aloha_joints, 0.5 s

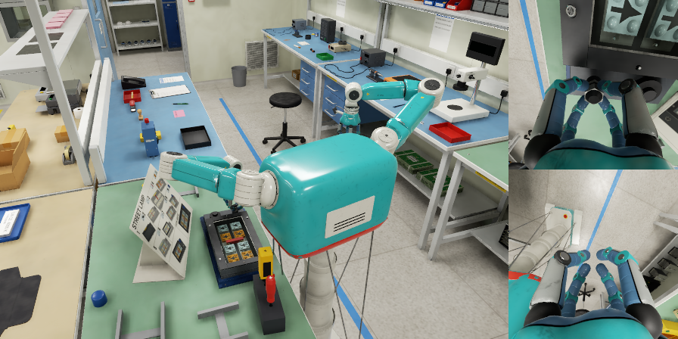R joints 116 99 -99 134 -66 85 -3, 301 -341 310, 0 0 -100, -56 -83 0, 17, tips 0 -15 123, 16 0 123, 0 15 123, -15 0 123. L joints 78 52 -94 114 -100 67 -149, 384 186 71, -1 -1 -100, -67 74 0, 20, tips 0 17 122, 17 0 122, 0 -16 121, -18 0 122. Torso joints 527. Base. Camera -822 681 1071, 76 -38 -53, -46 -89 -3
[1.366, 0.909, -1.633, 1.989, -1.742, 1.173, -2.595, 0.16, 0.000, 0.017, 0.122, 0.017, 0.000, 0.122, 0.000, -0.016, 0.121, -0.018, 0.000, 0.122, 2.019, 1.727, -1.736, 2.343, -1.152, 1.480, -0.046, 0.13, 0.000, -0.015, 0.123, 0.016, 0.000, 0.123, 0.000, 0.015, 0.123, -0.015, 0.000, 0.123, 0.527, 0.000, 0.000, 0.000]

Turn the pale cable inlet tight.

[1.364, 0.907, -1.635, 1.987, -1.744, 1.171, -2.605, 0.24, 0.000, 0.023, 0.122, 0.023, 0.000, 0.122, 0.000, -0.022, 0.121, -0.023, 0.000, 0.122, 2.019, 1.726, -1.736, 2.343, -1.152, 1.480, -0.046, 0.13, 0.000, -0.015, 0.123, 0.015, 0.000, 0.123, 0.000, 0.015, 0.123, -0.015, 0.000, 0.123, 0.527, 0.000, 0.000, 0.000]
